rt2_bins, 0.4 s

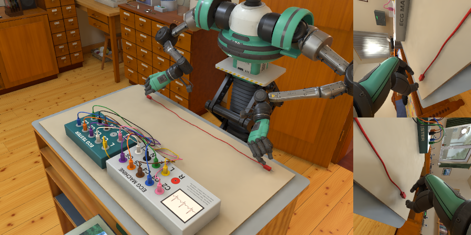R 359 -293 867, -4 -70 -72, 100 -6 0, 14, tips 15 27 124, 15 68 126, 6 43 74, -10 40 66, -22 39 59. L 387 363 870, 3 68 -73, -100 4 0, 14, tips 15 -26 124, 15 -68 125, 6 -43 75, -10 -40 66, -21 -39 59. Camera 1235 738 1613, -60 -58 -55, -70 71 2

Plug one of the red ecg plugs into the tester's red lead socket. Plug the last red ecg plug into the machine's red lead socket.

0 128 128 112 128 128 126 218 128 128 128 128 128 128 128 128 128 128 128 128 128 128 128 128 130 112 130 127 128 217 128 128 128 128 128 128 128 128 128 128 128 128 128 128 128
